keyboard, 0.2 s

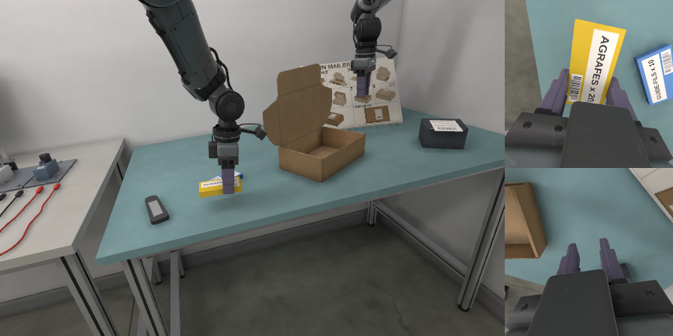R 387 226 1038, -1 100 0, 61 0 80, 32. L -99 344 642, -12 99 -2, -14 0 99, 55. Base. Camera 408, -4 43 90, 100 10 0

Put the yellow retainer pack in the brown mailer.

L> d20 r30 w3 e6 x6
